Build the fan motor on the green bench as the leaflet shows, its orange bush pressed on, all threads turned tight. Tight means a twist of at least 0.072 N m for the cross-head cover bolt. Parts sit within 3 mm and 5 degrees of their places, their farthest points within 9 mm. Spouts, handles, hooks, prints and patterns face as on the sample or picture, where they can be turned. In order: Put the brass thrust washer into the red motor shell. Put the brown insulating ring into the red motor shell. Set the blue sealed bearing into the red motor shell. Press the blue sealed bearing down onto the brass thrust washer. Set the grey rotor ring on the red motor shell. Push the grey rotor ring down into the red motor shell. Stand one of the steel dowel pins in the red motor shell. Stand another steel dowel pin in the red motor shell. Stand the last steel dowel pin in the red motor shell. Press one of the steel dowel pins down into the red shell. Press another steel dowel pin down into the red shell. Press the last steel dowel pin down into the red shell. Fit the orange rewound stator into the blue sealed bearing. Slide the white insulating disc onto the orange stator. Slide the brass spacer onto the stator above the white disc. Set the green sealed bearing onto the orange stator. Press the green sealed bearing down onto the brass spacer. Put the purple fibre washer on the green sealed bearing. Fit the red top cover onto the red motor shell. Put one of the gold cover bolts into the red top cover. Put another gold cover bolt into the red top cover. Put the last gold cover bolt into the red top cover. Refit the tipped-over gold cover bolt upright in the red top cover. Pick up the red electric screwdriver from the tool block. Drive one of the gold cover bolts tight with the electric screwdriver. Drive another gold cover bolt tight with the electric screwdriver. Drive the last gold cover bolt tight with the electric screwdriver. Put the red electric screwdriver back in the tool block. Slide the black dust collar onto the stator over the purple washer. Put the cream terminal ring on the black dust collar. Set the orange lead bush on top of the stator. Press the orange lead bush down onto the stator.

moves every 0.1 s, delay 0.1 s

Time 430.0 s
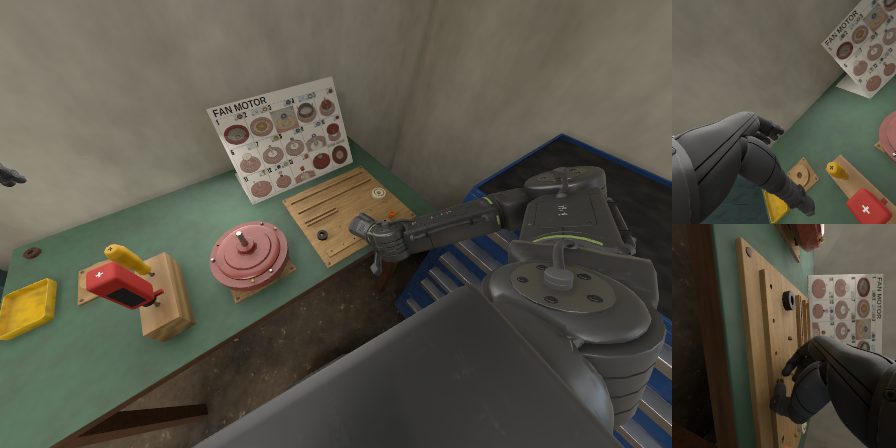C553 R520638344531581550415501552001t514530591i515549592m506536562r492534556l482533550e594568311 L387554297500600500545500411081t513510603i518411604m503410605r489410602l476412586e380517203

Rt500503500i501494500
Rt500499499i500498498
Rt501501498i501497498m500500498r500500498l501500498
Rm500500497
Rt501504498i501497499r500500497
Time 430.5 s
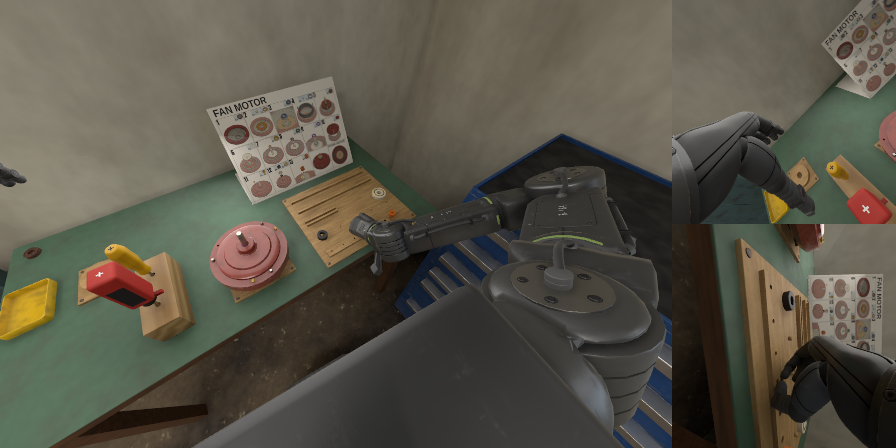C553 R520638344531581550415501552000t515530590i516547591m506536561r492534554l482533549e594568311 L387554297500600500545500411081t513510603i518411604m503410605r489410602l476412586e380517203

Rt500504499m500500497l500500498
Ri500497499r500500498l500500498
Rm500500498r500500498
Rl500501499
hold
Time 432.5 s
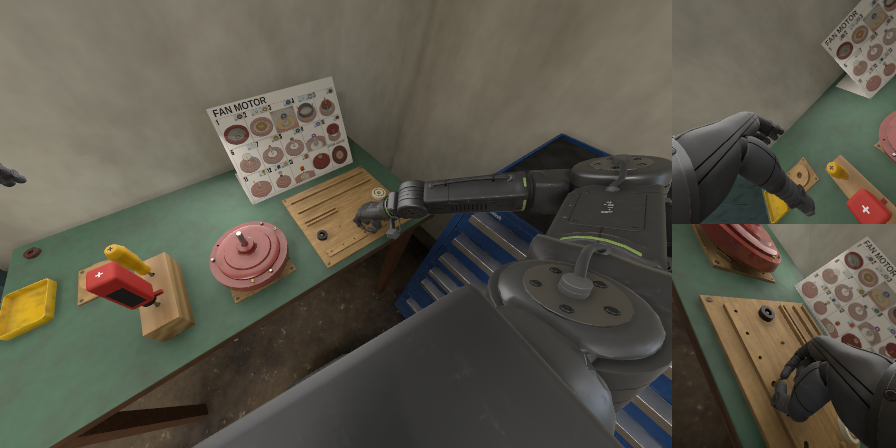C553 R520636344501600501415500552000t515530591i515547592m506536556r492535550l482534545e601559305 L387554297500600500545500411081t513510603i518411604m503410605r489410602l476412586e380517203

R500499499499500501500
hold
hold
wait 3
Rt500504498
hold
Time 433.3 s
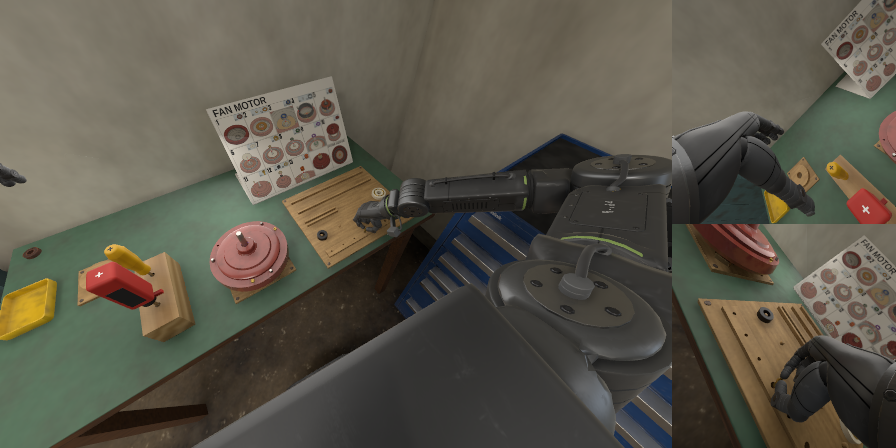C553 R520636344500600500415500552000t515530591i515547592m506536556r492535550l482534545e601558305 L387554297500600500545500411081t513510603i518411604m503410605r489410602l476412586e380517203

hold
R501491499500501500500
R501480499500502500500
R500465499500504500500
R499454499500507500500
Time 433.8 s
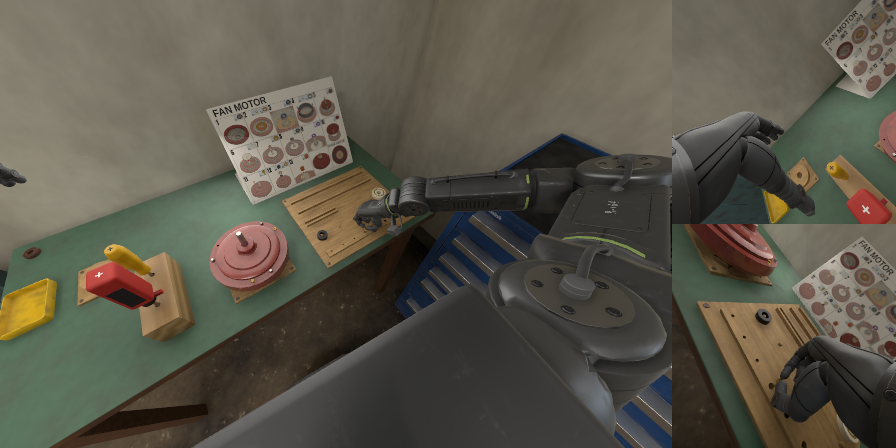C553 R520632344500600500416500554000t514530591i515547592m506536556r492535550l482534545e602557304 L387554297500600500545500411081t513510603i518411604m503410605r489410602l476412586e380517202

R492445498500509500500
R484443496500510500500
R468451493500511500500
R453462490500511500500
R441476489500511500500e456506544
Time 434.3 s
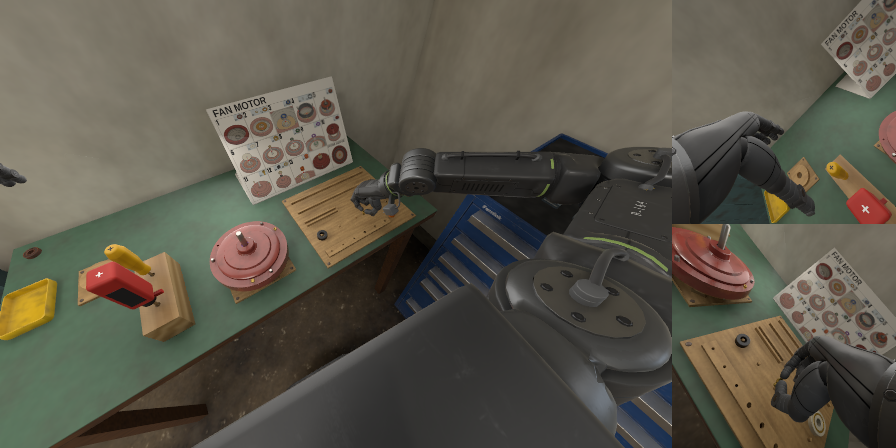C553 R513611343500600500423500564000t514530591i515547592m506536556r492535550l482534545e600555307 L387554297500600500545500411081t513510603i518411604m503410605r489410602l476412586e379517203

R435486488501511500500e446509548
R433492487501511500500t501504498i500498500e438510547
R433494486501511500500e430510543
R432494485500511501500e425504538
R432495485500511501500e421490533
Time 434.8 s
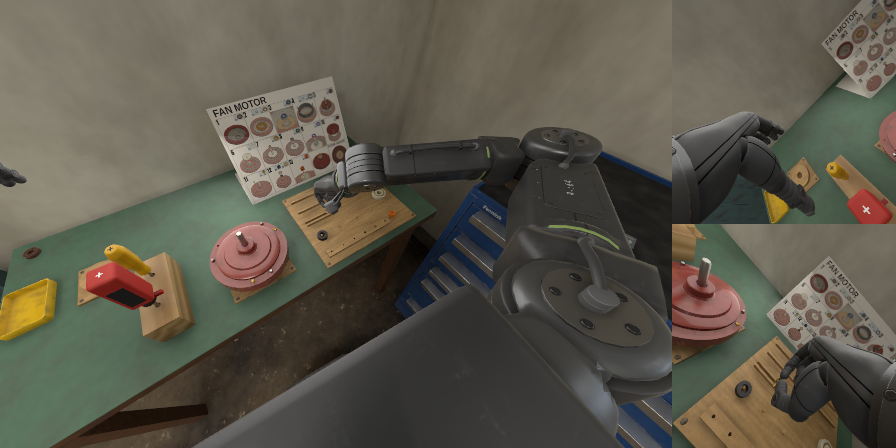C553 R487606338501600500435501576000t515531590i515547593m506536556r492535550l482534545e575558325 L387554297500600500545500411081t513510603i518411604m503410605r489410602l476412586e380517202

R432496485500511501500i501496498e416480526
R433495486501511500500e414470519
R433495487501511500500e413464509
R434495487501511500500e415459500
R434495487501511501500e415459490
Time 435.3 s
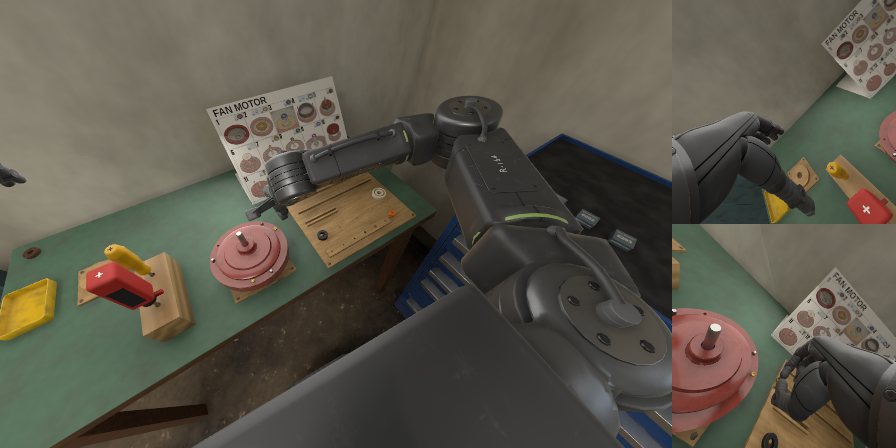C553 R458605333501600499447501585000t515532590i515548593m506536556r492535550l482534545e540546333 L387554297500600500545500411081t513510603i518411604m503410605r489410602l476412586e380517202

R434495486501511501500e417462481
R434497487501511501500e421475475
R436501487501511501500e427497473
R443511488500510501500
R453523490500509501500i501495497e449531477
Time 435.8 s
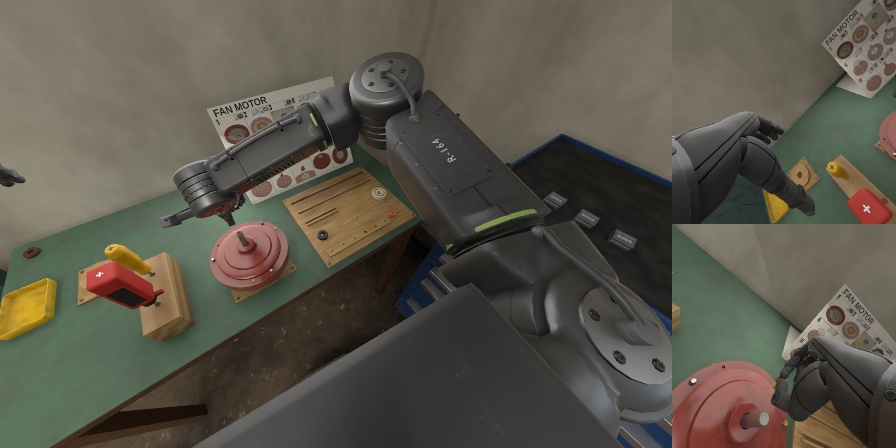C553 R431604328501600500462500592000t515532590i515548593m506536556r492535550l482534545e508539324 L387554297500600500545500411081t513510603i518411604m503410605r489410602l476412586e380517203

R467532492500508501500e463542482
R479536495500507501500e477549487 Le500500501
R490536497e489548492
R497532498e496541495
R501526499e498534496
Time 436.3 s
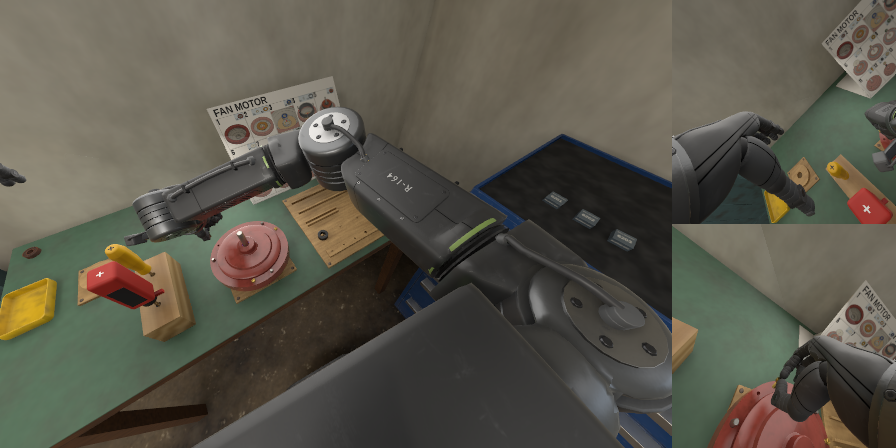C553 R419617326501600500471500596000t515531590i516547593m506536556r492535550l482534545e499555318 L387554297500600500545500411081t513510603i518411604m503410605r489410602l476412586e380517202

R501519499t500502500e501525497
R501511499
R502506500m500500501l500500501
hold
hold
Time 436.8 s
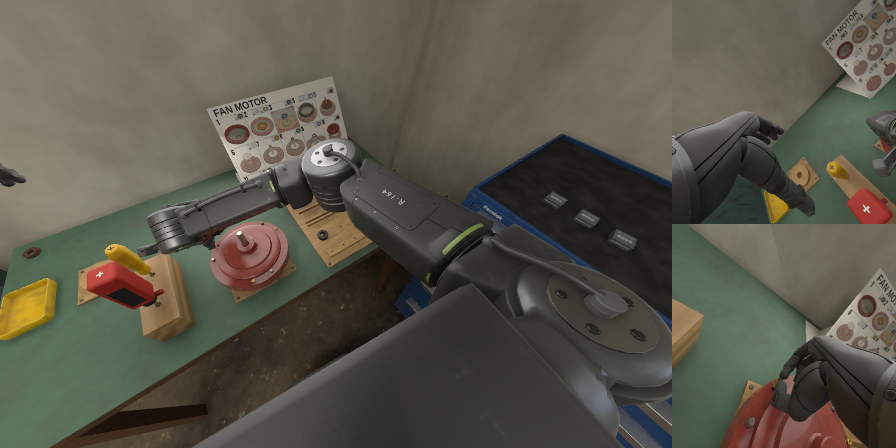C553 R419623326500600500471500596000t515530591i516546592m506536557r492535550l482534546e499562318 L387554297500600500545500411081t513510603i518411604m503410605r489410602l476412586e380517202

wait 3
R502499500
R502498500
hold
hold
R502499500
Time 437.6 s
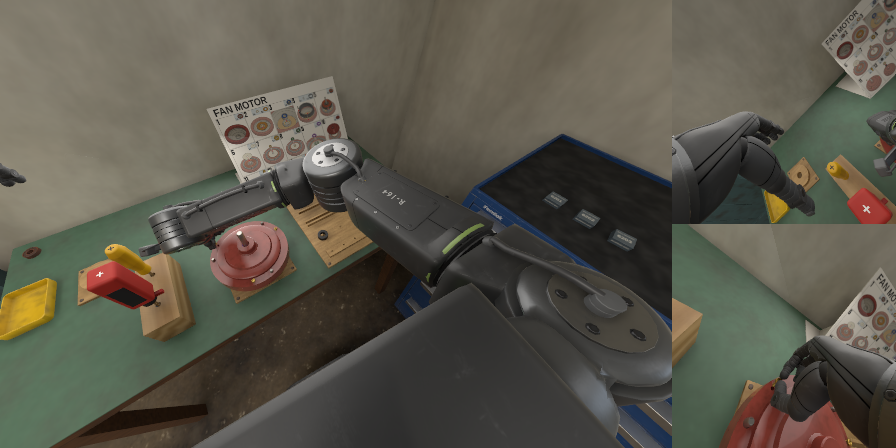C553 R419623326500600500471500596000t515530591i516546592m506536557r492535550l482534546e499562318 L387554297500600500545500411081t513510603i518411604m503410605r489410602l476412586e380517202

hold
hold
Rt500504498i500497499
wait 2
R503501500
R504502499
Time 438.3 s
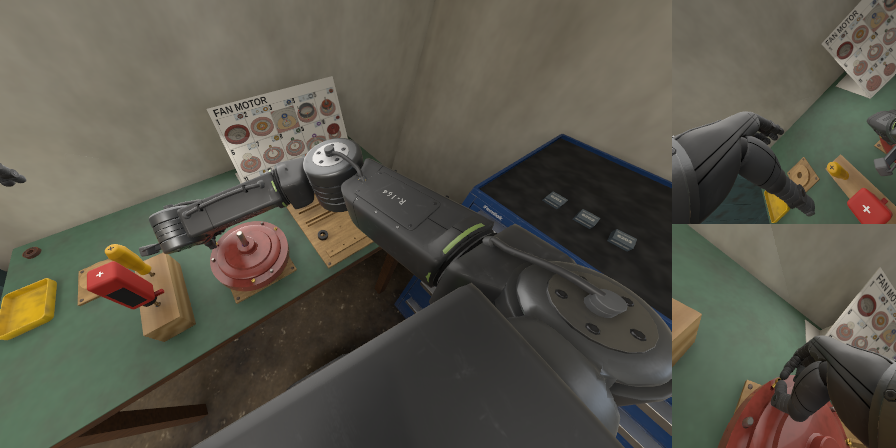C553 R419623326500600500471500596000t515531591i515546593m506536557r492535550l482534546e499562318 L387554297500600500545500411081t513510603i518411604m503410605r489410602l476412586e380517202

R504502499
R503502499
hold
hold
hold
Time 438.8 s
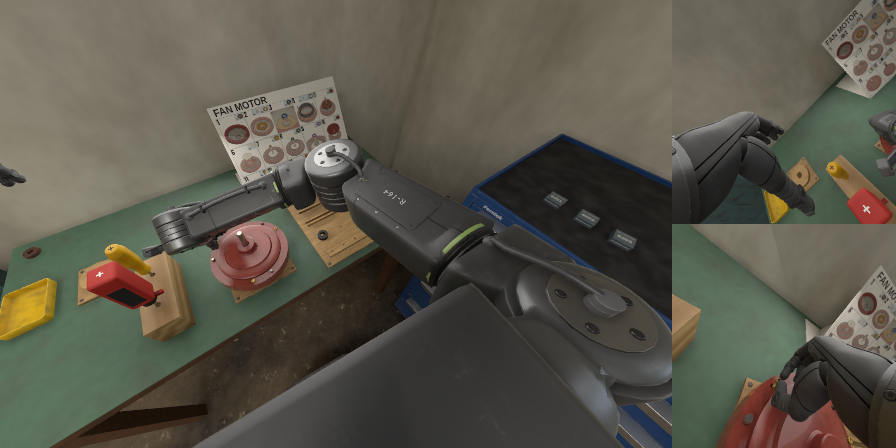C553 R420625326500600500471500596000t515531591i515546593m506536557r492535550l482534546e500562318 L387554297500600500545500411081t513510603i518411604m503410605r489410602l476412586e380517202

hold
hold
R501500499
hold
R501501500
R501501500
R501502500
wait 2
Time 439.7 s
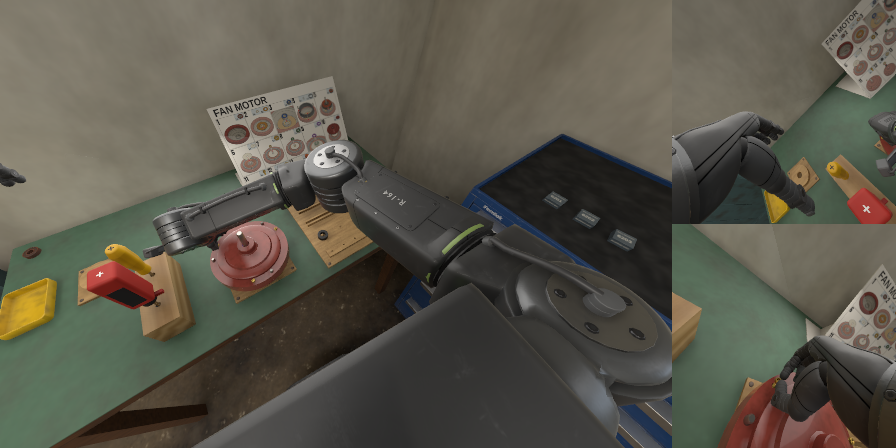C553 R420625326500600500471500596000t515531591i515546593m506536557r492535550l482534546e500563318 L387554297500600500545500411081t513510603i518411604m503410605r489410602l476412586e380517202

hold
hold
R502500499
hold
R502501499
R501501500
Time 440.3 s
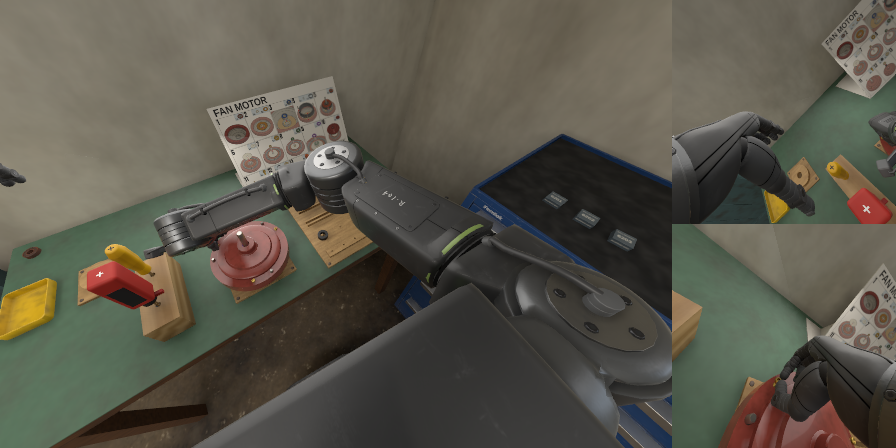C553 R420626326500600500471500596000t515531591i515546593m506536557r492535550l482534546e500563318 L387554297500600500545500411081t513510603i518411604m503410605r489410602l476412586e380517202

hold
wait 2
R502500499
hold
hold
R501500500
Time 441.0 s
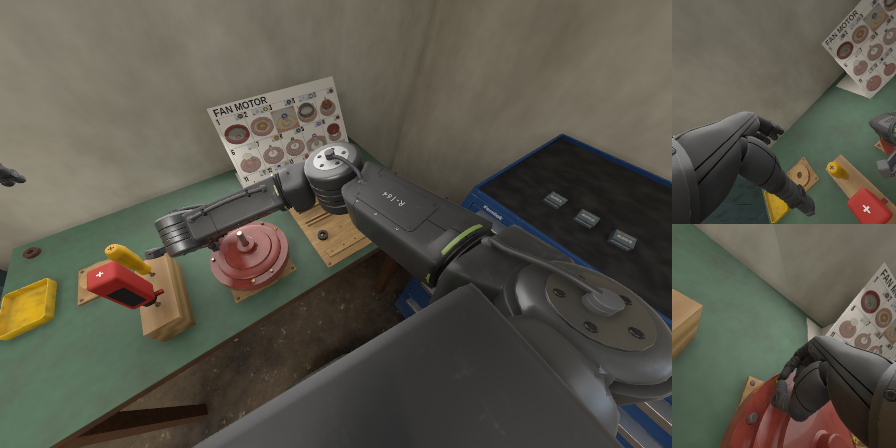C553 R420626326500600500471500596000t515533590i516544592m506536557r492535550l482534546e500563318 L387554297500600500545500411081t513510603i518411604m503410605r489410602l476412586e380517202

Rt500502499i500497498r500500501
hold
hold
Ri500498499
Rt500502499
Rt500501500r500500499
R502499499
Rt500501500
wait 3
Rt500502499
hold
R501498500
R501493500
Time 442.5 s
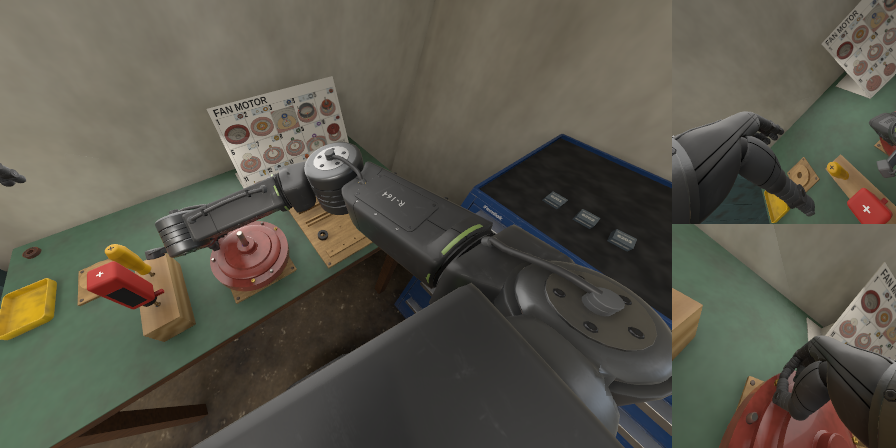C553 R420626326500600500471500596000t514534590i516543591m506536557r492535550l482534546e500563318 L387554297500600500545500411081t513510603i518411604m503410605r489410602l476412586e380517202

R501487499
R502481499
R502478499e501484503
R501482499e500484502
R501489500
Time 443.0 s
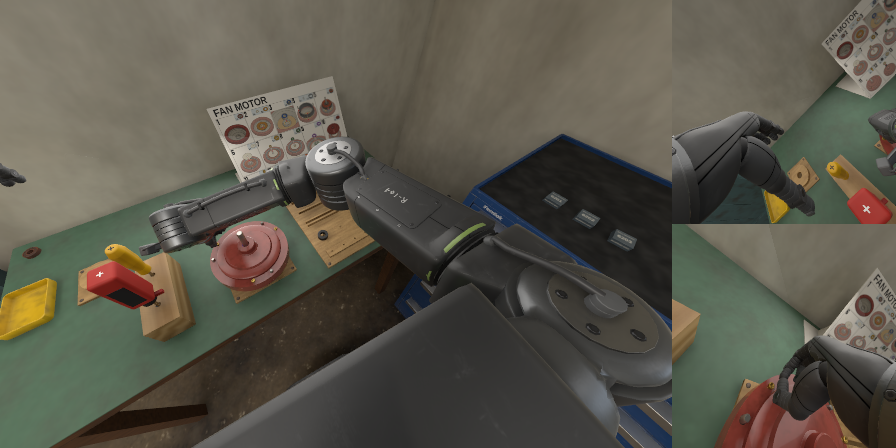C553 R420620326500600500471500596000t514534590i516543591m506536557r492535550l482534546e500559319 L387554297500600500545500411081t513510603i518411604m503410605r489410602l476412586e380517202

hold
hold
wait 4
Rt501501501i500500502
Rt501494507i498509509m499499510r499499502
Rt499478515i498526515m498508531r499498522l502496511
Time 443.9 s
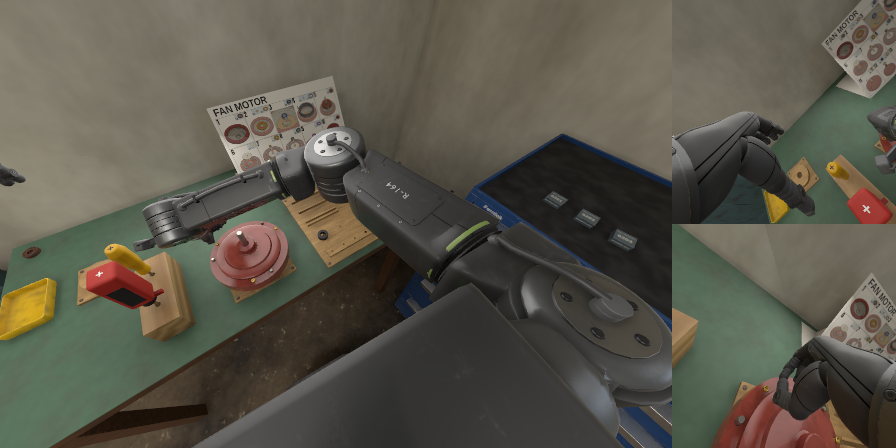C553 R420619326500600500471500596000t515531594i515548597m505535563r492534552l482534547e500558319 L387554297500600500545500411081t513510603i518411604m503410605r489410602l476412586e380517202

Rt498466514i501537512m497532545r498519547l501503532
Rt497464507i503532505m498552537r497547549l497530543
Rt500476500i504519498m499546518r498557530l493555529
Rt500487498i502510498l494551509
Rt500494498m501510499l496529496
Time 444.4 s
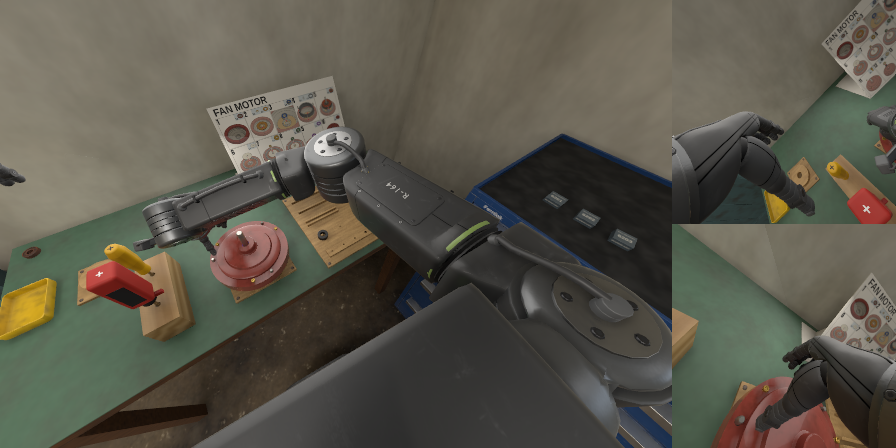C553 R420619326500600500471500596081t513492604i517584606m503586606r489584604l477577590e500558319 L387554297500600500545500411081t513510603i518411604m503410605r489410602l476412586e380517202

Rr500506498l499510496
R503499500l500503498
R505499502l500502499 B500502502
R509499505500501500500 B500505504
R513499507500502500500 B500507506
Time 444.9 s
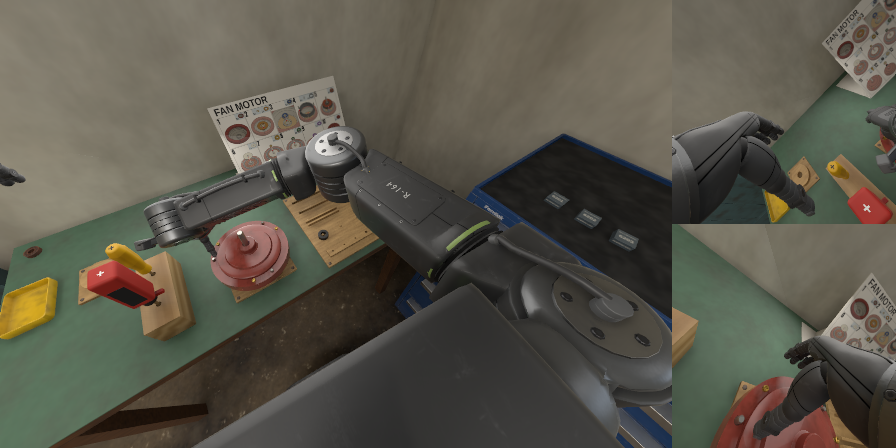C553 R421619327500600500472500596081t513489603i518589604m504589605r489590602l477587586e501557320 L387554297500600500545500411081t513510603i518411604m503410605r489410602l476412586e380517203

R517500510 B499509507
R522499513500502500500e518497511 B499512509
R526499515500503500500e521496512 B499513511
R528499516500503500500e524493513 B499514512
R530500517500503500500 B499515512
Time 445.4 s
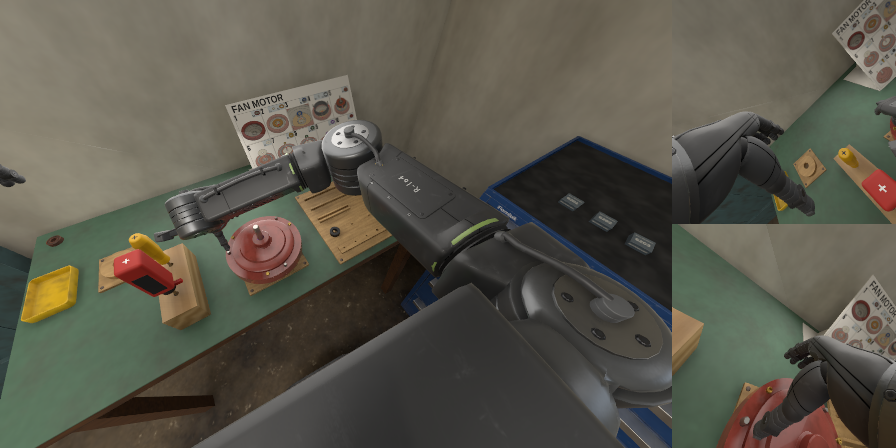C553 R429619332500600500475500597081t513489603i518589604m504589605r489590602l477588586e508556324 L387554297500600500545500411081t513510603i518411604m503410605r489410602l476412586e380517202

R532499517500503500500 B499515512
R532499517500504500500 B499514512
R531499516 B499514511
R529499515500503500500 B499513510
R526500513500503500500 B500511509
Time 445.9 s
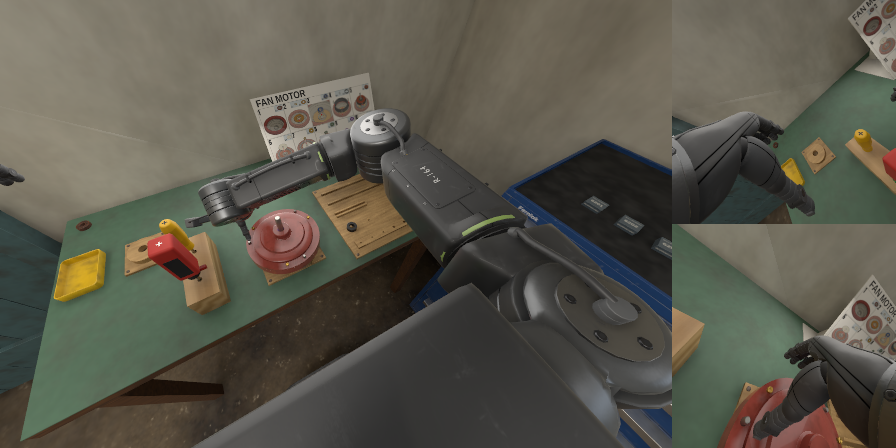C553 R442618339500600500479500598081t513489603i518589604m504589605r489590602l477588586e520555329 L387554297500600500545500411081t513510603i518411604m503410605r489410602l476412586e380516202

R522500511 B500509508
R519500509 B499508506
R514499506500501500500e508497502 B499505504
R509499503
hold
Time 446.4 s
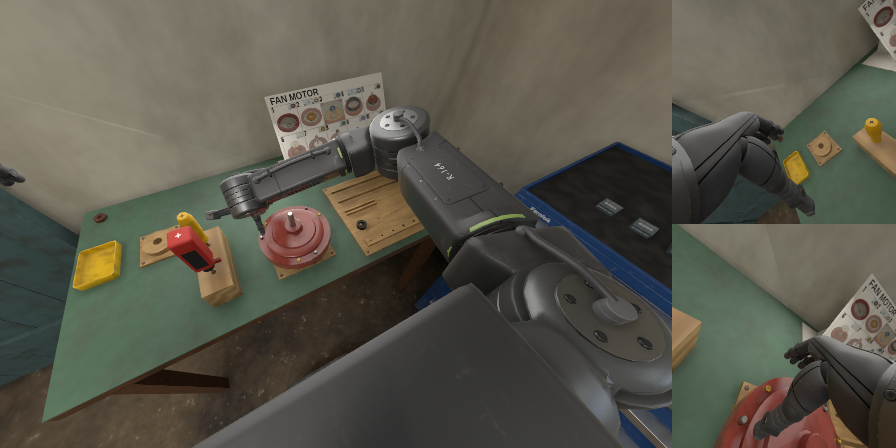C553 R449619343500600500482500598081t513489603i518589604m504589605r489590602l477588586e527555331 L387555297500600500545500411081t513510603i518411604m503410605r489410602l476412586e380517203

hold
hold
hold
hold
hold
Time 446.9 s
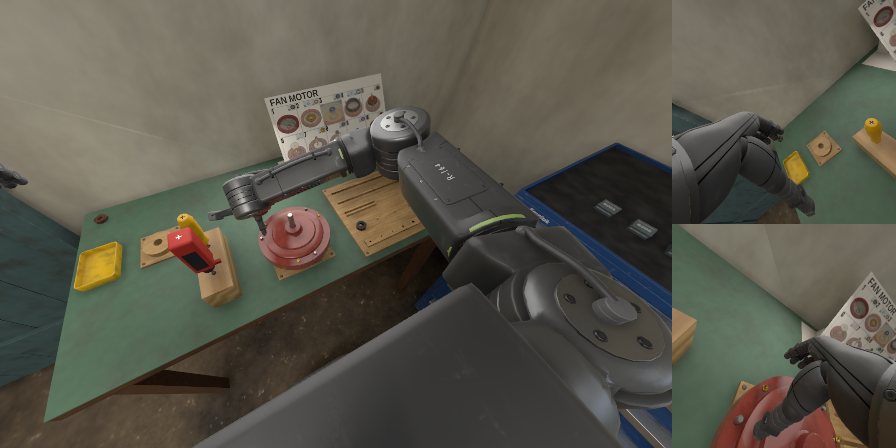C553 R449620343500600500482500598081t513489603i518589604m504589605r489590602l477588586e526555331 L387555297500600500545500411081t513510603i518411604m503410605r489410602l476412586e380517202

hold
hold
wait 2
R501491499500494500500t500511501i500491501m500494500r501494500l500496502e503489501
R501482499500487500500m500489500l500492504e508476502 Le500500502
R502473500500481500500t500509501i500492501m500495500r500494500e511462502
